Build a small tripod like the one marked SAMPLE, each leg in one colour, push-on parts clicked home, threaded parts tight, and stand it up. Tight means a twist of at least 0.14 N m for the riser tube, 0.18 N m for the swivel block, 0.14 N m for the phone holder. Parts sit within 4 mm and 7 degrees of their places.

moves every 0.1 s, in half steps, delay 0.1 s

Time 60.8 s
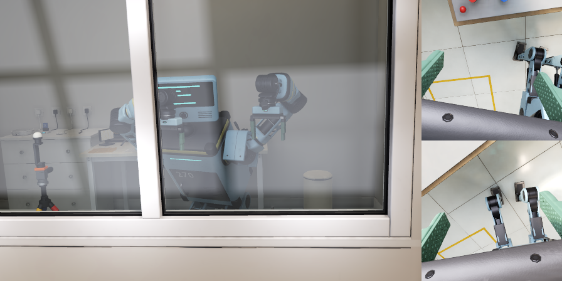C510 R454588710500600499411500545110e397562753 L553578688500600500411500546110e590547752

hold
R500494500 L500496500e508504493
R501482502e502502492 L501482502e519504485
R502466504e505496488 L501468502e523494480
R501456502e509484491 L501456502498500501500e521482480
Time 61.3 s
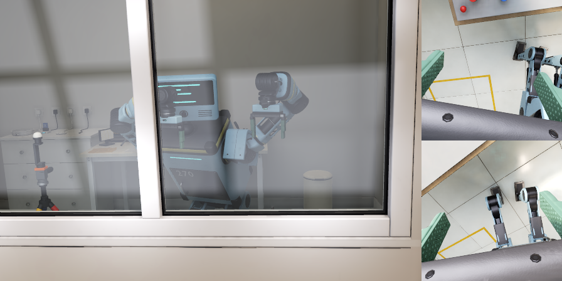C510 R454586710500600499411501545110e397562753 L554576688500600500411500546110e592547750

R500446500498500501500e513472495 L501446502e514474481
R500448500e512470498 L500448500e509470484
R500454500e510468501 L499454498e505468488
R499464498e505468502 L499462498e504470491
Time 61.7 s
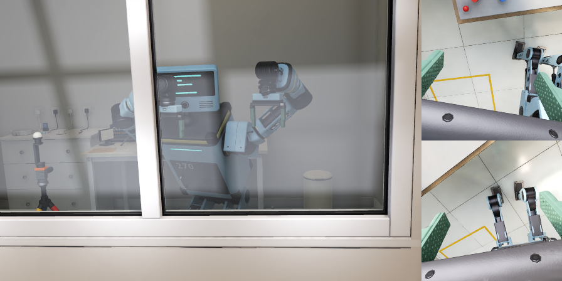C510 R454574710500600498411501545110e400557751 L554565688500600499411500546110e595542747

R500464500e505466504 L500462500e505470493
R500462500e505462504 L500462500e504470491
R500460500e506460506 L499462498e504468491
R499464498e505462504 L499464498e504468491
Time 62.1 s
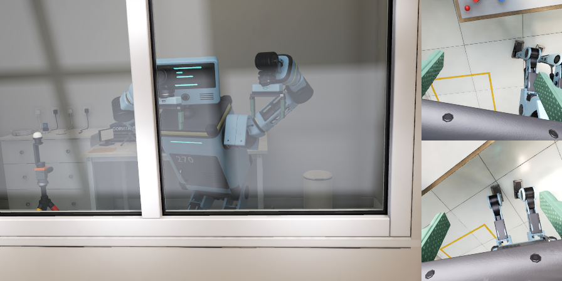C510 R454566710500600498411501545110e401549752 L554556688500600500411500546110e596535745

R499472498502500499500e500466504 L499470498e506472490
R499486498e498478501 L499484498502500499500e508486489
Le504498491
hold
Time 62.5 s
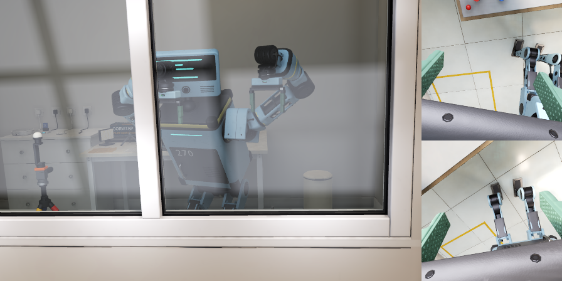C510 R454561710500600499411501545110e401542753 L553551688500600500411500546110e597530742

L500500500
hold
hold
L502500499
L504504500501498502500
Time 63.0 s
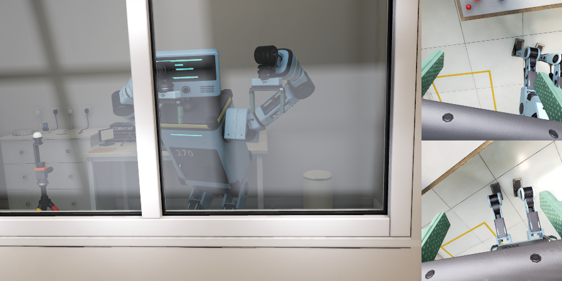C510 R453561710500600499411501545110e401542753 L553551688500600500411500546110e597530742

L509510500502494504500
L516518500503490505500
L521526500504488507500
L522536499506486511500
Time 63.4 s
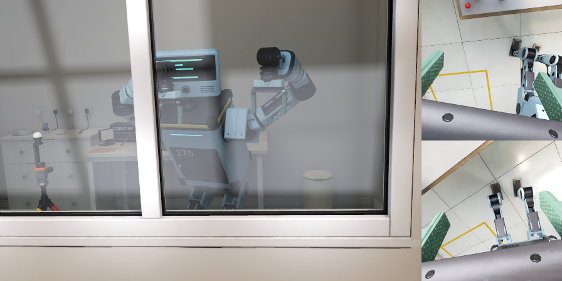C510 R453561710500600499411501545110e401542753 L555553687498600501409498542110e599533742

L524544498507484512500
L521552497509482513500
L514560497511482512500e531568485
L504568495512484514500e527574478
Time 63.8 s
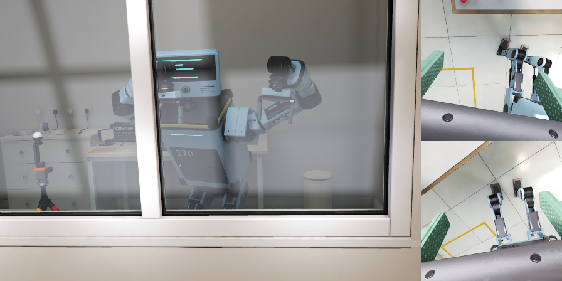C510 R454561710500600499411501545110e401542753 L561563687489599506406488531110e606543741

L494572494514484513500e521580472
L481574494516486512500e513582465
L465574494517490511500e504582457
L450570493516494509500e493578449
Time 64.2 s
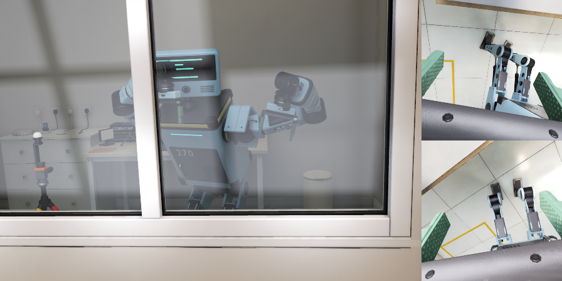C510 R454561710500600499411501545110e401542753 L560578686478597514404476517110e610560735

L443564492512500505500e485572444
L440554490505504502500
Re502498499 L434542488501510502500e471552443
L431538490499512498500e465544441
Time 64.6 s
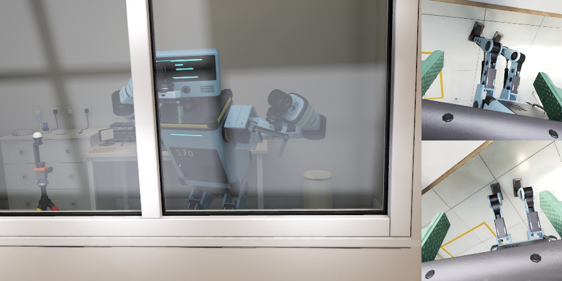C510 R454561710500600499411501545110e401542753 L549592684474594522405470513110e607576724

L426528490495514496500e457530439
L423522492494514494500e454520441
L422514495492514493500e447510440
L426508498488514491500e447504445
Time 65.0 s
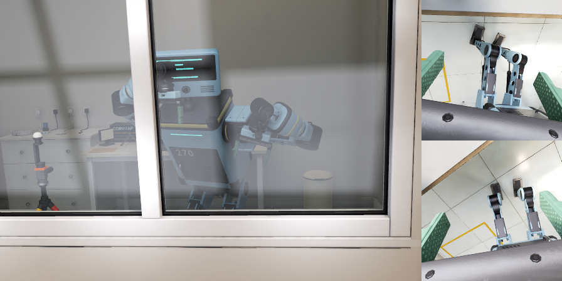C510 R453561710500600499411500545110e401542753 L533599682478595523407473523110e598583711

L429502500488514491500e448492451
L435498502485514490500e448486455
L440496503485512490500e452478462
L446496505485512490500e455476468
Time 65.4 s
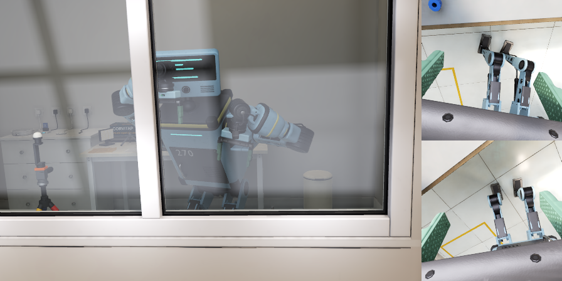C510 R454561710500600499411501545110e401542753 L518600682487598516408482535110e587582700

L452492504485510490500e460476472
L462494505486508492500e462480477
Re500502500 L468494504487506493500e468478483
L474494503490506494500e474480487
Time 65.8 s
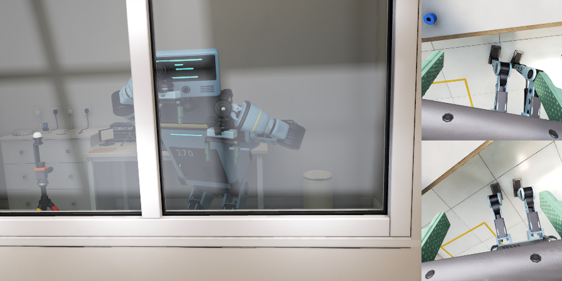C510 R453561710500600499411500545110e401542753 L508599683496600507410493543110e577577694

L483494502493504495500e479482491
L489496501494502497500
L494498501
hold
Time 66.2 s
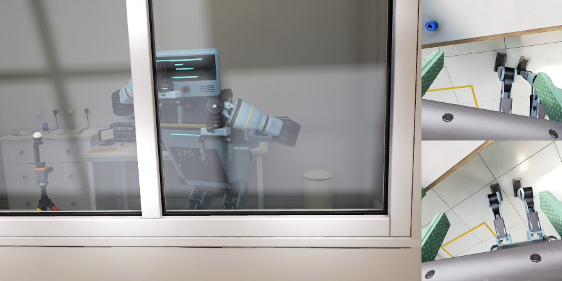C510 R453561710500600499411501545110e401542753 L504598684500600500411500546110e573573692

hold
hold
B504503505
B513509517
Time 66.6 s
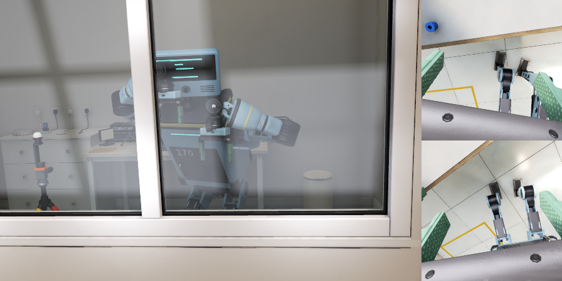C510 R454561710500600499411501545110e401542753 L503598684500600500411500546110e572574692

B523517531
R503504489 B532525542
B539531551
B543535557
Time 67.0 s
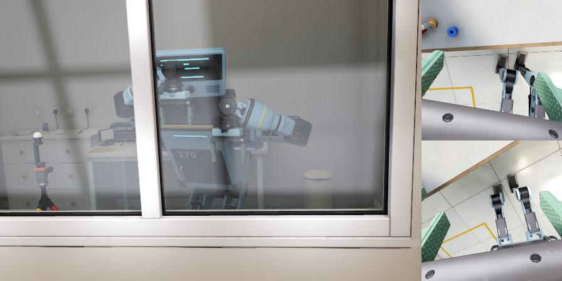C510 R466561694500600499407501536110e408542735 L518598673500600500407500537110e584574688

B544536560
B543534558
B539531553
B533526545
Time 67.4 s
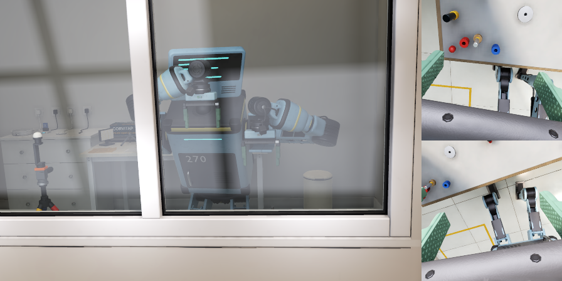C510 R493561668500600500402500519110e428542699 L548598656500600500402500520110e610574683

B525519534
B515512520
hold
hold
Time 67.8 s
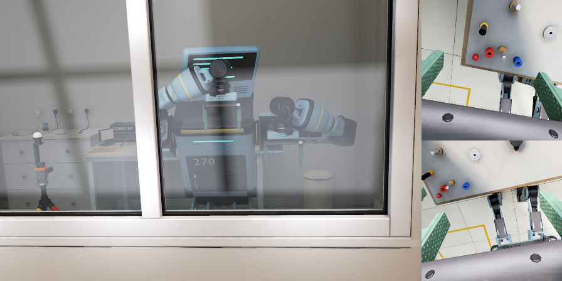C510 R509562657500600500401500511110e444542679 L564598650499600500401499511110e626574683

hold
hold
hold
hold
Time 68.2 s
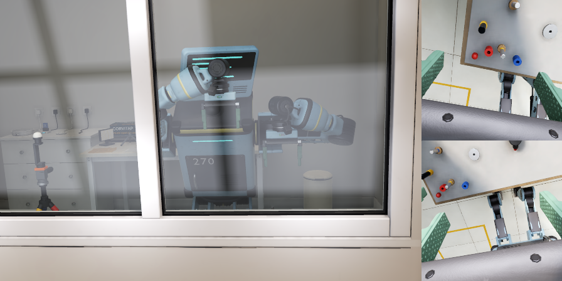C510 R508561658500600499401501511110e443542680 L563598651500600500401500512110e625574683

hold
R457506505e448488506 L491524466490490499460e495490496
R415514508e399474516 L482550430479482495460e488482491
R392516507e380472527 L478560414476478493460e480494481
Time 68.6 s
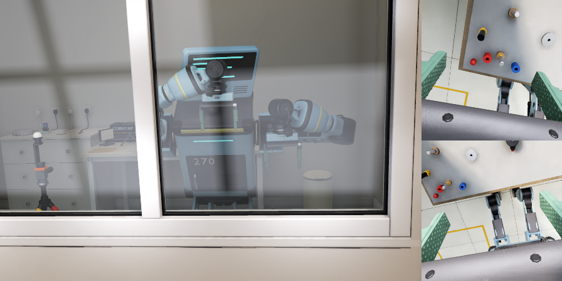C510 R503562658500600499401500511110e440541680 L563602646501600495400501507097e625573683

R393516509e391490526 L478558414475476496460e474510473
R398514510e400510521 L480558413475476496460e469518469
R400516509e406522520 L481560415475478496473
R397516508e411524524 L478558414474478494500
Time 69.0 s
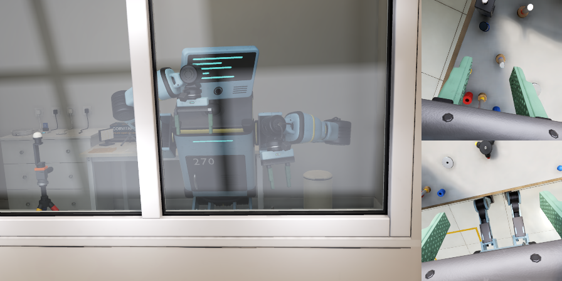C510 R480566661501600499401501511110e416539685 L558614628508597479401506489040e620574677

R396516507e413526529 L478558414474476494500
R397516508501500502500e416516542 L479558416473476497500
R397516508e419510551 L481558415473478497500
R398516510e422516554 L481558415474478494500e446542468
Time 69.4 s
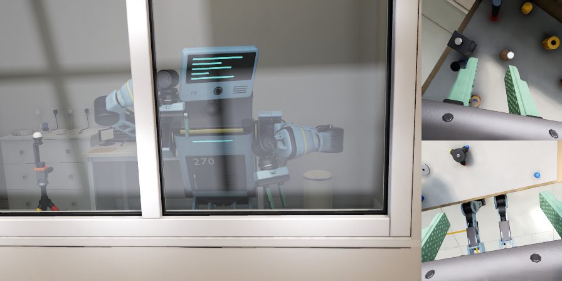C510 R458570663500600500401501511110e396544692 L554627610517592464405506471034e611579670

R398516510e429526550 L479556416474476494500e440542469
R397516508e434532550 L479558416475476496500e434538470
R397516508e439534552 L480558418475478496500e431536474
R398516510e445534553 L483562427477480495500e431538479
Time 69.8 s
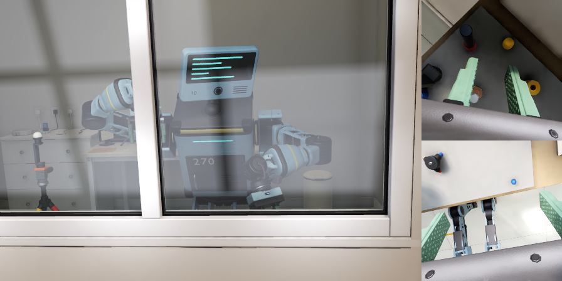C510 R436573665501600500401501511110e381549704 L550639592528583452411504454034e598587663

R406514508e452530549 L485560440479484495500e436538483
R441508505 L490540465487490498500
R480502502
L502502499
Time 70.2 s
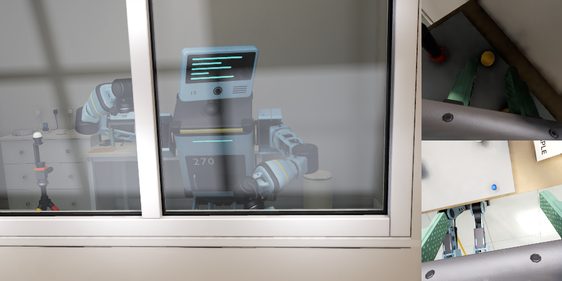C510 R420576667501600500401501511110e371555714 L547650582536577447417501445034e585594660

hold
R500500500
L499500498
hold
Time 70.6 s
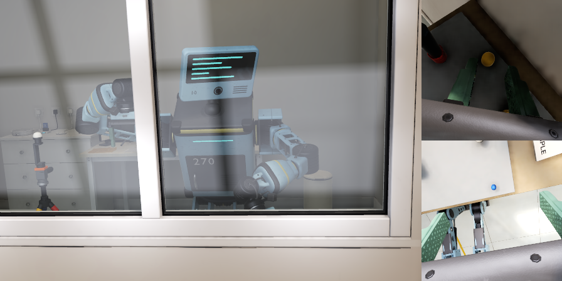C510 R420576667500600500401500511110e371555714 L547650582536576446416500445034e585594660

R500500500
hold
hold
L511516494
L518532488
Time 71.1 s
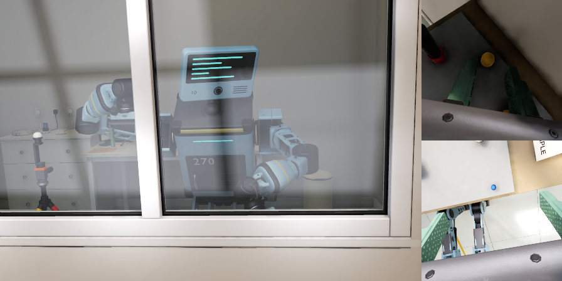C510 R420576667500600500401500511110e371555714 L547650582535576446416500445034e585594660

L519534485
L512526484
L506514490
hold
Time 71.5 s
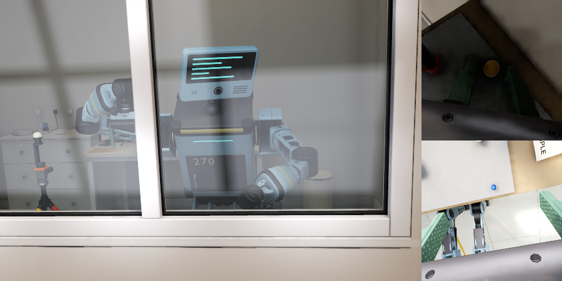C510 R420576667500600500401500511110e371555714 L551656579536576446417500445034e585597660

hold
L500500500500500500466
hold
hold
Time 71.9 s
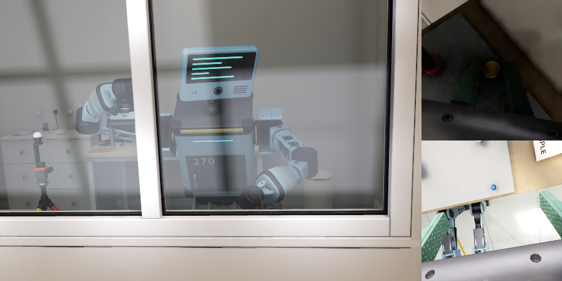C510 R420576667500600500401500511110e371555714 L551657579536576446416500445019e584597660

hold
L501494502
L500472516
L499446535e535472506
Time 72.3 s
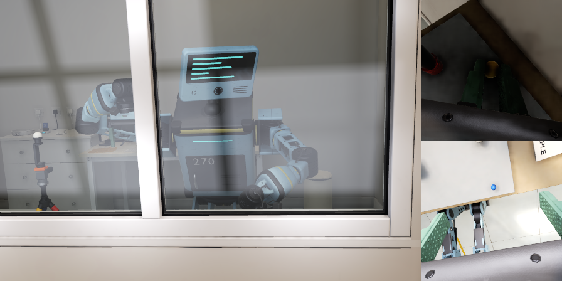C510 R420576667500600500401500511110e371555714 L551656579536576446416500445017e585597660

L495432562e545462507
L494432581e550464511
L492434589e543470513
L487440585500498500500e531474510
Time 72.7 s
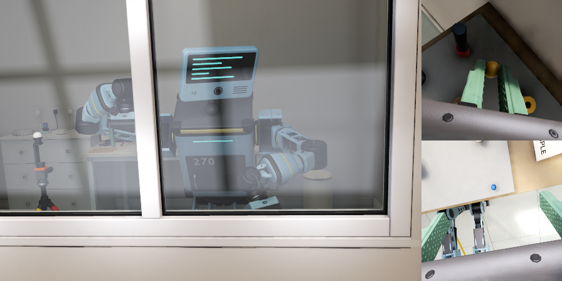C510 R420576667500600500401500511110e371556714 L550642593535576446416500446017e594591662

L466460562e499484498
L448488542e470496487
L457530546
L484566562501500502500
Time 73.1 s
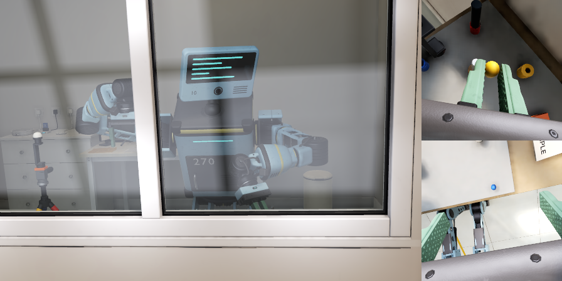C510 R420576667500600500401500511110e371556714 L542635606536576446417500445017e594587662

L501586572
L504584566e509546513
L500568541e502532508
R497502499 L499546514
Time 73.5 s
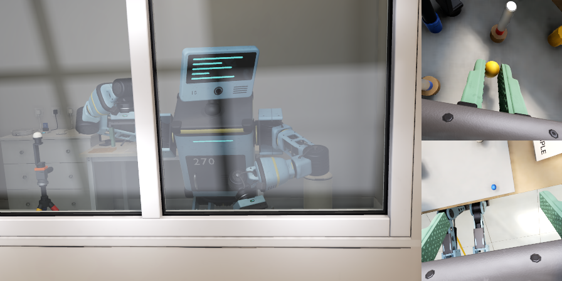C510 R420576667500600500401500511110e371555714 L542652620535576446417500445017e596596664

L498524501
hold
hold
hold
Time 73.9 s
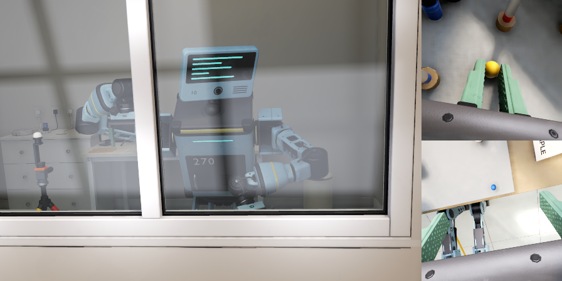C510 R420576667500600500401500511110e371556714 L541656620536576446417500445017e595599664

L493500499514500508500
L487498501528500517500
L484496500533502523500
L485494501533500523500
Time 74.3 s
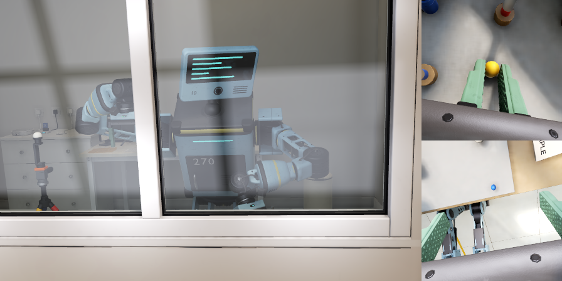C510 R420576667500600500401500511110e371556714 L539656621529585457417500445017e596599664

L483492502532500521500
L483492502532500521500e498488496
L483492502532500521500e499494498
L483492502532500521500e494498497
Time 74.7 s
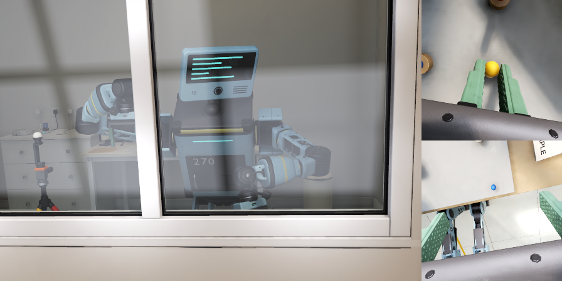C510 R420576667500600500401500511110e371556714 L536654621514597479417500445017e597597665

L481498503531502519500
L485504501526502518500
L492506502515500510500
hold
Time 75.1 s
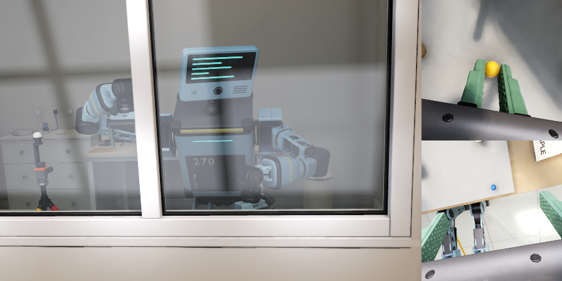C510 R420576667500600500401500511110e371555714 L532654621500600499416499445017e596598664

L500500500500500500500
L500500500
L500502500
L500512500498500496500
L502520499495500496500
